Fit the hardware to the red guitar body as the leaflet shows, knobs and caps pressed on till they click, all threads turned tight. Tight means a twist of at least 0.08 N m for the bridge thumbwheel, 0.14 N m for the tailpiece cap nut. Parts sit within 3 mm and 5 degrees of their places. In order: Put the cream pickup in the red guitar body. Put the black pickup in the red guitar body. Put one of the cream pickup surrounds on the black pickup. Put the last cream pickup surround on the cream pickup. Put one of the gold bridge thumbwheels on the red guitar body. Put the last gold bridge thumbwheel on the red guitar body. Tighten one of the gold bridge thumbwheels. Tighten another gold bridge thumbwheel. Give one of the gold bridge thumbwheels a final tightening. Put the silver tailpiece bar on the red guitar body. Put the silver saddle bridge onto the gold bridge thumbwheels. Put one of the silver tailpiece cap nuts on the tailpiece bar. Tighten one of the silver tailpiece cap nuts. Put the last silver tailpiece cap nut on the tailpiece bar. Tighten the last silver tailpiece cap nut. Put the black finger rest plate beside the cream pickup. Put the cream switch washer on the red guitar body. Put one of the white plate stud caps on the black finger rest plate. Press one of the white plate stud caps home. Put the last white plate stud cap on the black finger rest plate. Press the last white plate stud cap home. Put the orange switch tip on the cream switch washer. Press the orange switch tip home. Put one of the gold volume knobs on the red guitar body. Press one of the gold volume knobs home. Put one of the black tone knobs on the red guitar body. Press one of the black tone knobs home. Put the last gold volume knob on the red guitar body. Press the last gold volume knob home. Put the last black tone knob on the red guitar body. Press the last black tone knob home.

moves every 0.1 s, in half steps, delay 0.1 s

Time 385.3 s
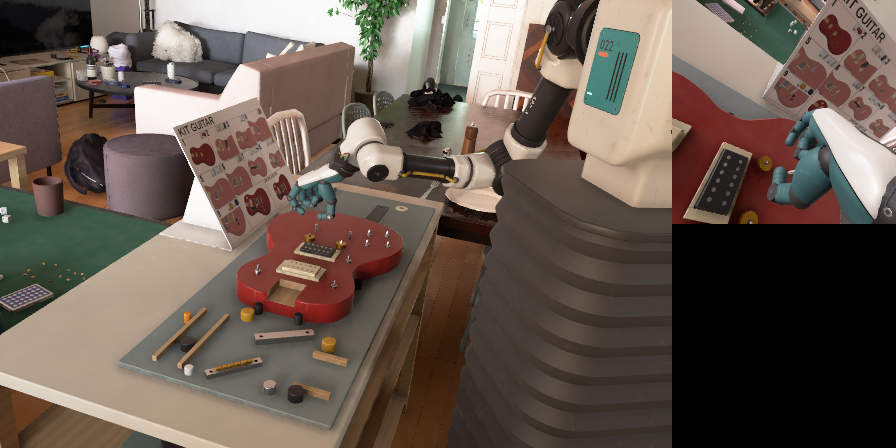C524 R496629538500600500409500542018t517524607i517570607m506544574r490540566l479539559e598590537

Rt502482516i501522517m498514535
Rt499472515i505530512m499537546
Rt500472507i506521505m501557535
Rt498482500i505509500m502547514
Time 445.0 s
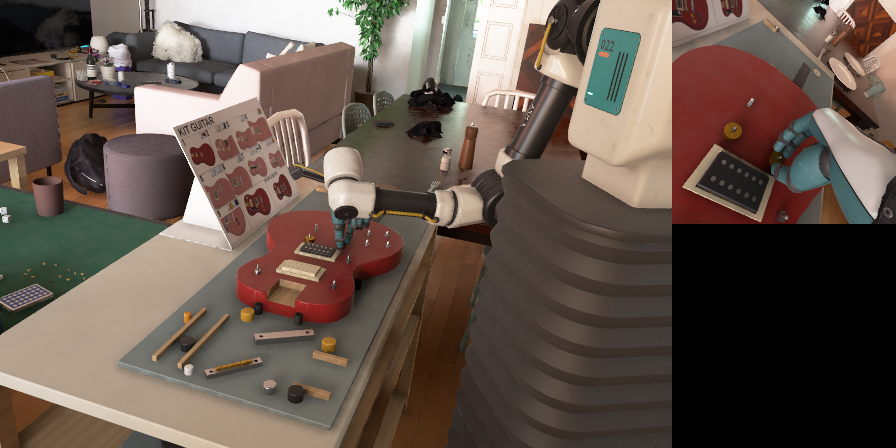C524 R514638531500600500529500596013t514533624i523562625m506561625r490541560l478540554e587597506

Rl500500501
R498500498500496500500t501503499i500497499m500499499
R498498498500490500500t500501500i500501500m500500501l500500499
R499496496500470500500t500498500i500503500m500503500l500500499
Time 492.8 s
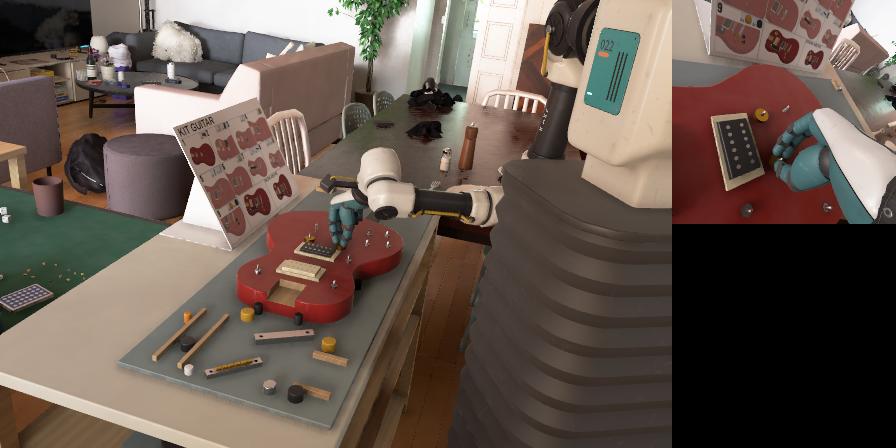C524 R513638532500600500457500590005t512538623i523555624m507560625r490542558l479541553e605598513

Rr500499502
R503504495m500496499
R503498495t502497500i500504500m500500499r500500502l500500502
R501496494500498500500t501491501i500510501m500506500r500499505
R499494494500490500500t500488502i501511501m500508500l501498504
R497492496500474500500m500507500r500499504
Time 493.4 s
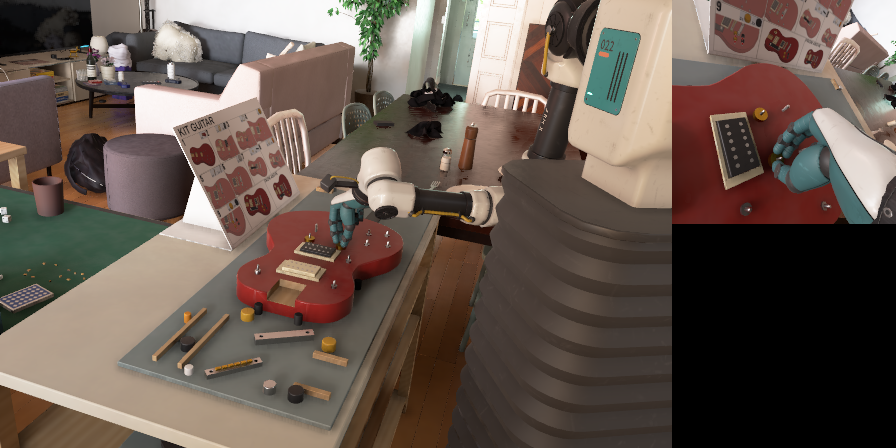C524 R514637531500600500457500590012t515534623i523560625m506562625r490541562l478541555e605598513

R498494498500444500500i500504500l501499503
R500496500500416500500l500500502
R500498500500398500500
R500496500498390500500
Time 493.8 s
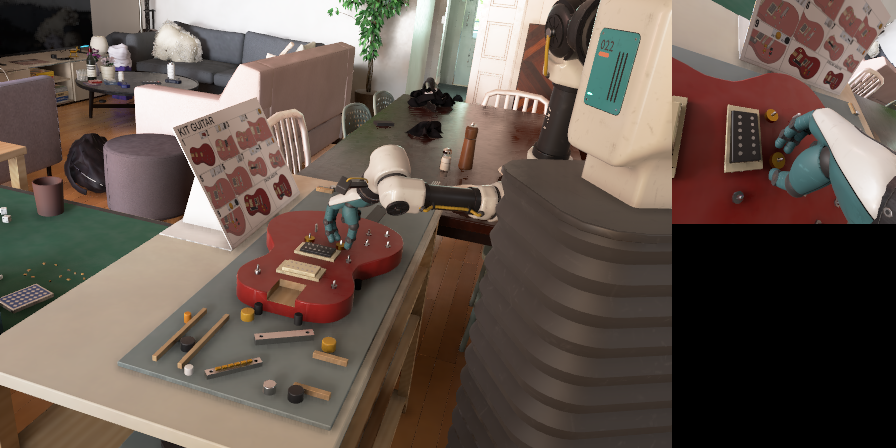C524 R513637531501600501429500571028t514525625i524568625m506568625r490540566l479539559e611596520

R500496498498390500500
R500498498498402500500
R499502496498428500500
R499504496498452502500
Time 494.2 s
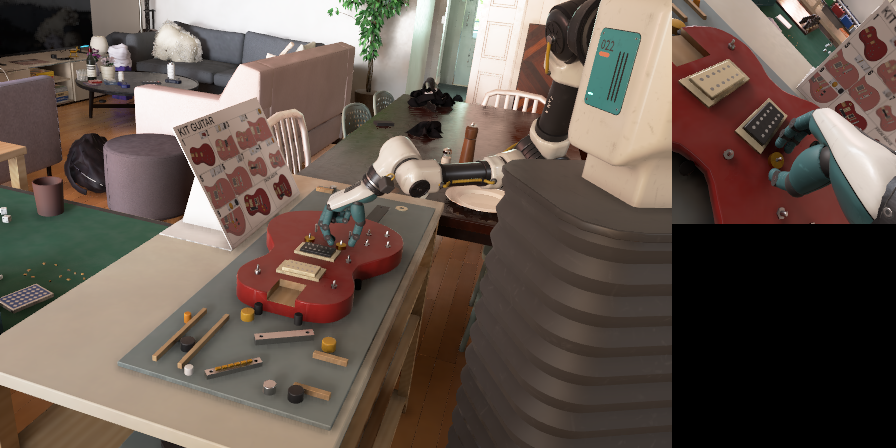C524 R514637532501600501400501507028t514525625i523568625m506568625r490540566l479539560e616584545

R499506496
R498504498500492500500
hold
R500500498
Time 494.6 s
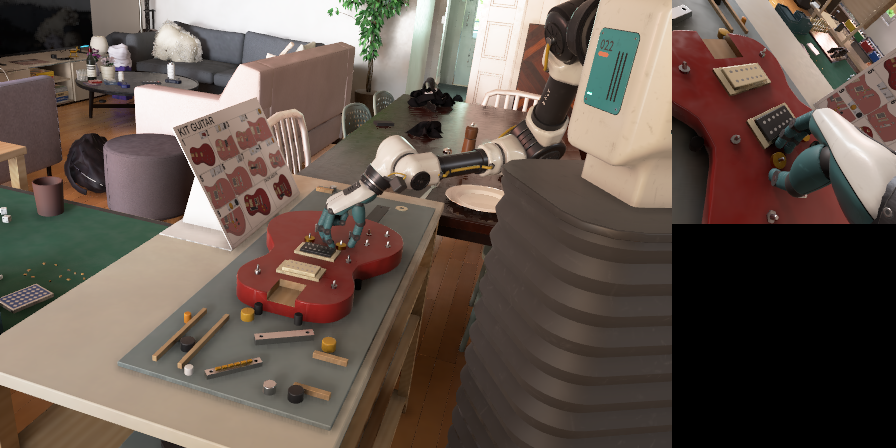C524 R514639531500600500401500485028t514525625i523568625m506568625r490540566l479539560e615580552

hold
Ri501501500
hold
Rt501505499i501498500m500497500
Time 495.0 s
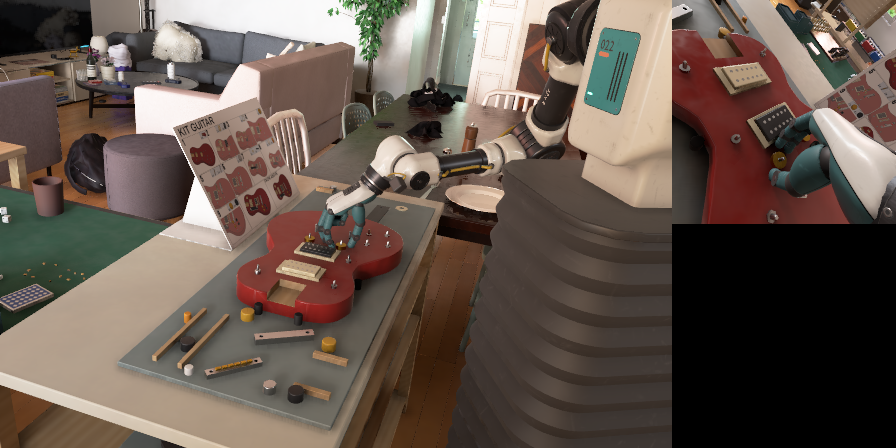C524 R514639531500600500401500485028t514525625i524568625m506568625r490540566l479539560e615580552

Rt501507499i500496500m500495500
hold
Rt500501500i500496500m500495500
R498498498t500498500i500496500m500495500
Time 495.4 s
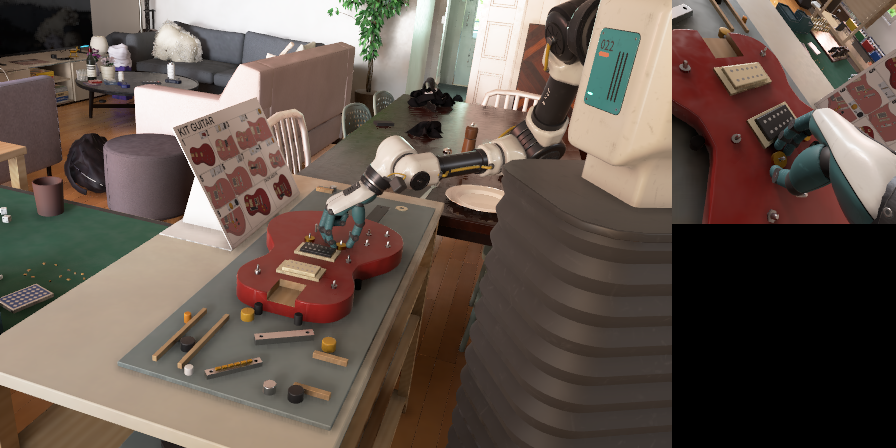C524 R514639531500600500401500485020t515529624i524564625m506564625r490540566l479539560e615580552

Ri500496500m500499500
Ri500496500m500501500
Ri500496500
Rt500503500i499499500m500498500
Rt501509498i499498498m500495498r500500499l500500498
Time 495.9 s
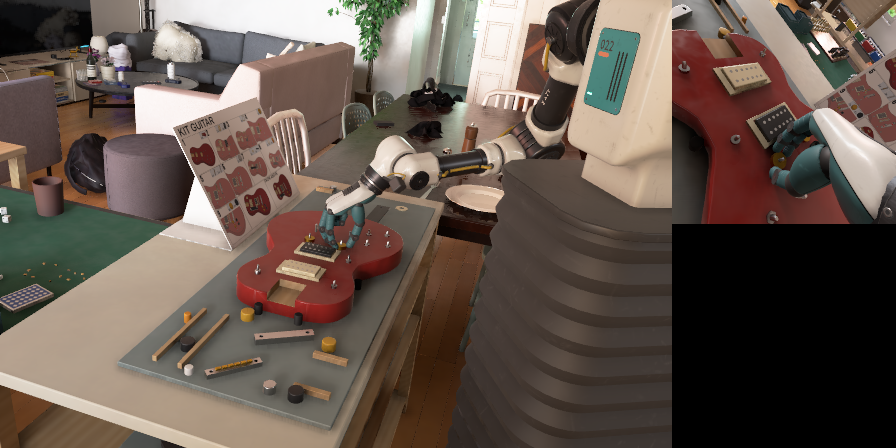C524 R513639531500600500401500485019t515527624i524560626m506563626r490540566l479539560e615580552

Rt501513497i499495498m500493498r500500497l501500497
Rt501511497
Rt501509498r500500497l501501497
R500498498500512500500r500500497
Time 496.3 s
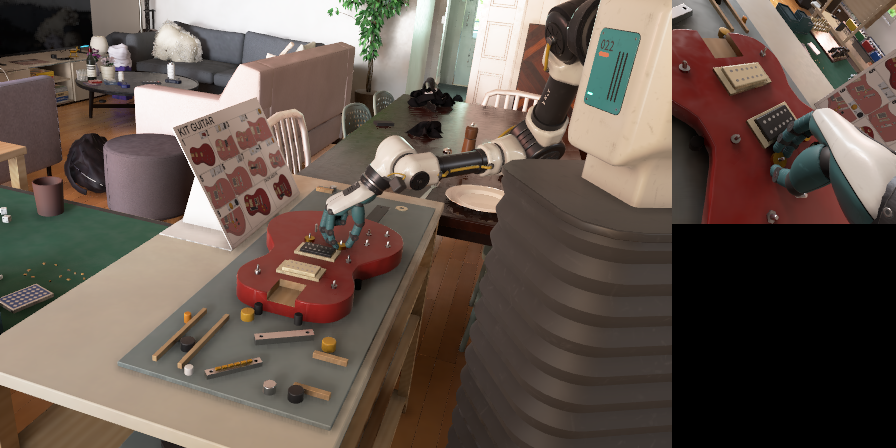C524 R514639531500600500401500485015t515530624i524560625m507561625r490540563l479539557e615580552

R500498498500528500500l500500498
R501498496500550500500r500500497l500500498
R501498496500566500500
R499498496500576500500t503510497m499494497r500501497l500501498
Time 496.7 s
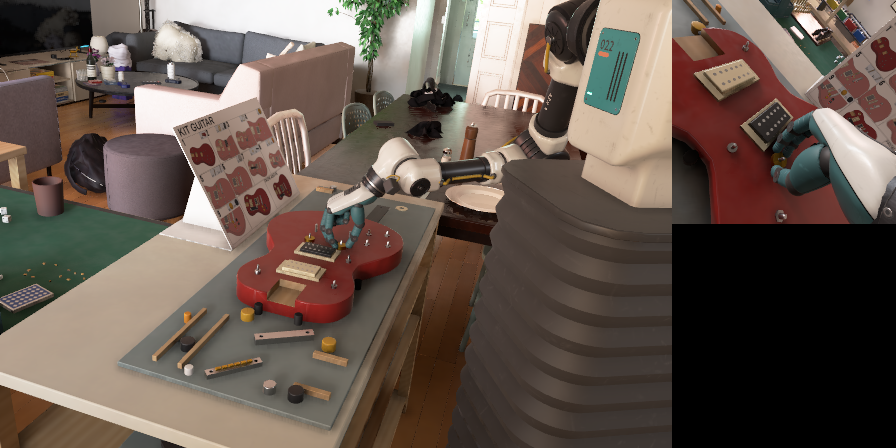C524 R514639531500600500400500509015t513530624i524559625m507562626r490540559l479540554e616584546

R500498498502580500500t503511497i499495498m499491496l500501498
R500500500502580500500t503511497i499495498m499490495
R502500500502580500500t503511497m499489495r499501499l500501499
R502502498502578498500t503507498i499500500m499491496
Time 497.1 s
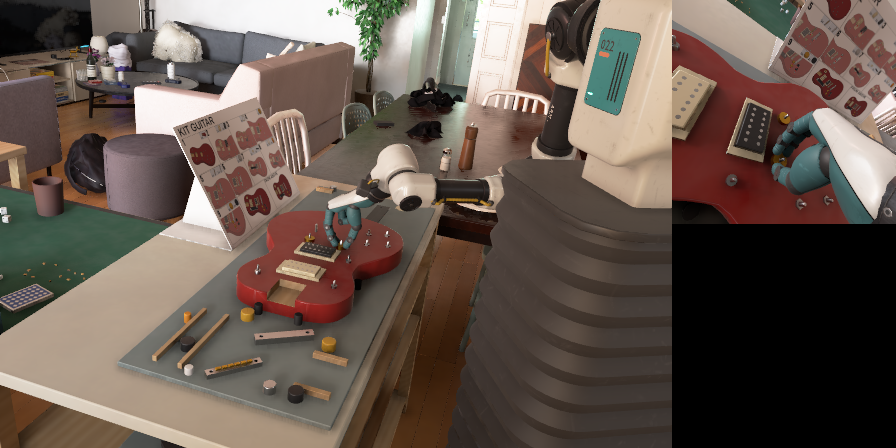C524 R513638531500600500419500558010t514533623i523556624m506561625r490541557l478541552e615593528

R501504496502574498500t501503500m500496499r500502500
R502504498502566498500t501501500m500495498r500501501l501500501
R504504497500554498500t502502499
R504506497500536498500t502498501i500502501m500496499r500500501l500499502
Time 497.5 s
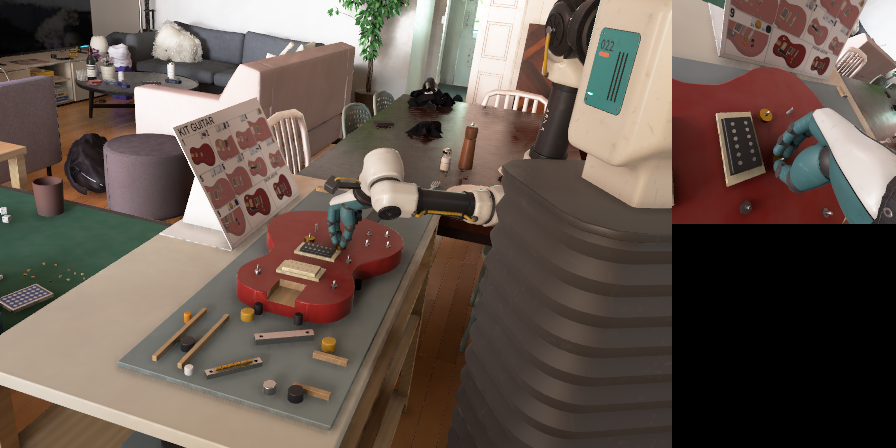C524 R513638531499600501455499589006t513537622i523556624m507561625r490542557l479542552e606598514

Rr500499502l500499502
hold
R503506495m499496499r500499502
Rl501500501
R503504495m499497499
R503498495t501495501i501504501m500500499r500500502l500500502
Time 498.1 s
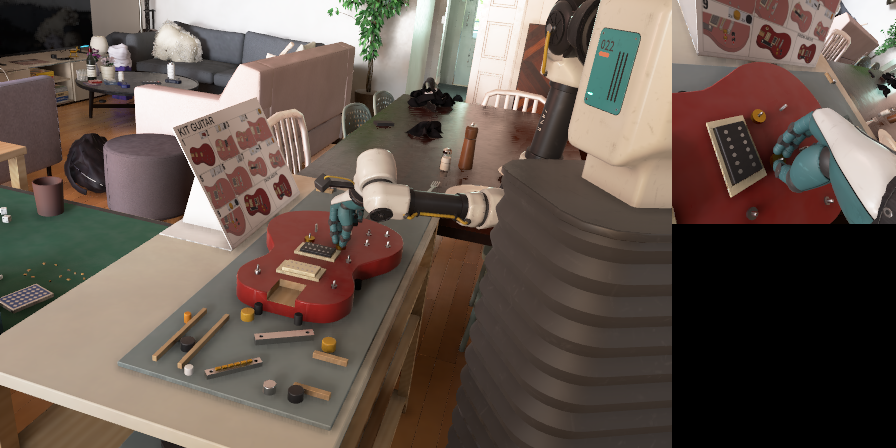C524 R513638531500600501465499594007t514537623i523557624m507561625r490541560l479540554e602598511

R503494495498496498500t501490502i501509501m500505500r500501503l500500503
R501494496500490500500t500490501i501510500m500506500r500500503
R500494498500474500500i500507500m500506501
R500496500500448500500i500503500m500503500r500500502l500500501
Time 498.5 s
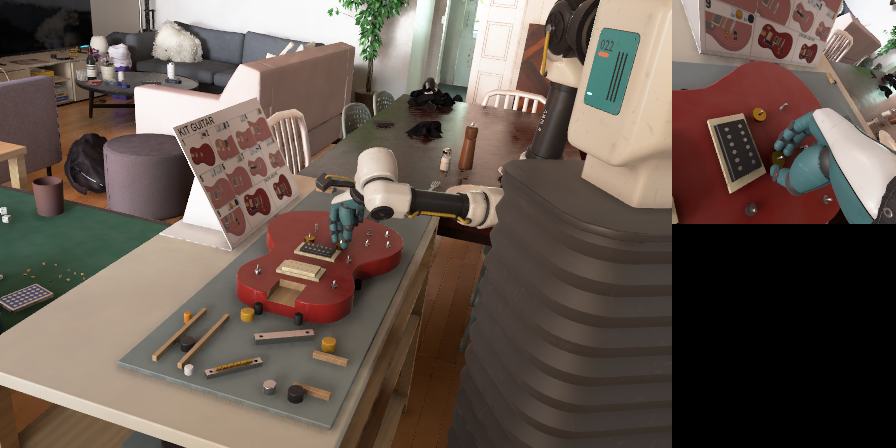C524 R514637531500600500463500593022t515529624i524565625m506566625r490541563l479540557e603598511

R500496502500426500500m500501500r500500502
R500496500500412500500l500499501
R500496498500406500500r500499501
R500498498498410500500
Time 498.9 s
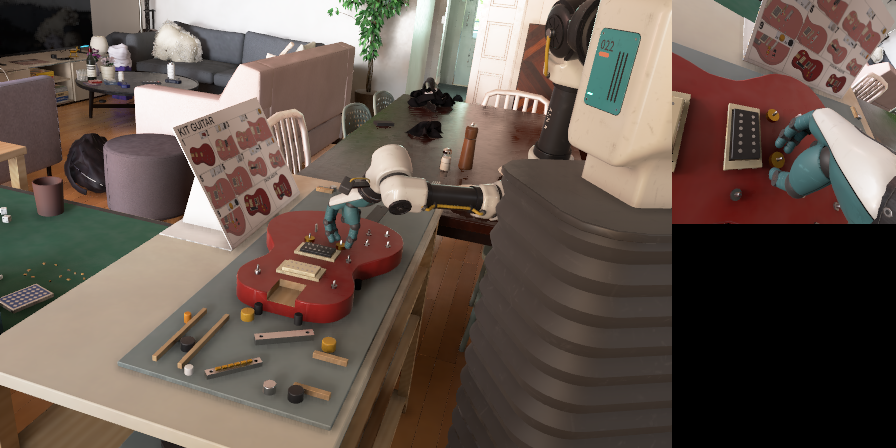C524 R514637531501600501427500568027t515526624i524568625m506568625r490541565l478540558e612596522

R500500498498420500500l501499501
R500502498498440500500
R500506498498462500500
R499506496
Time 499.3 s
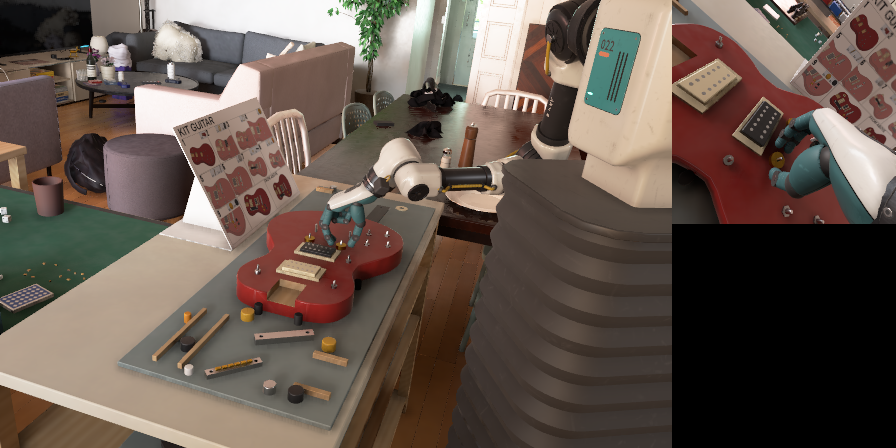C524 R514638531501600501402501521028t515526624i524568625m506568625r490540566l479539559e617587540

R499506496500494500500
hold
hold
hold
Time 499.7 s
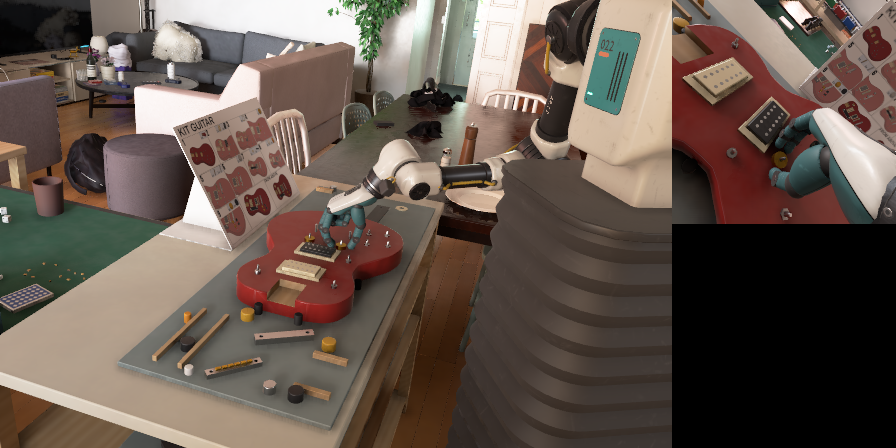C524 R514639531500600500401500513027t515526624i524568625m506568625r490540566l479539560e617586542

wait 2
Rt500504500i500496500m500495500
hold
Rt500504500i500495500m500495500
Rt500504500i500495500m500495500
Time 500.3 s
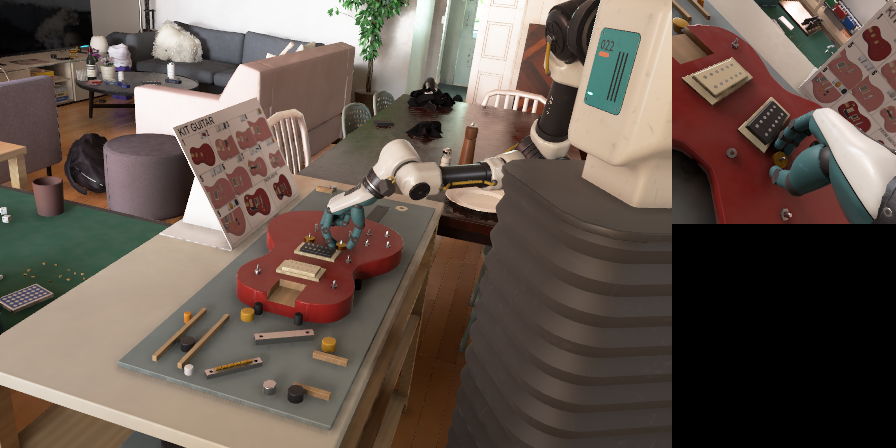C524 R514639531500600500401500513021t515529624i524565625m506564625r490540566l479539560e617586542

Ri500495500m500495500
Rt500504500i500495500m500500499
Rt500499500i500495500m500501500
Rt500504499i499499499m500497499
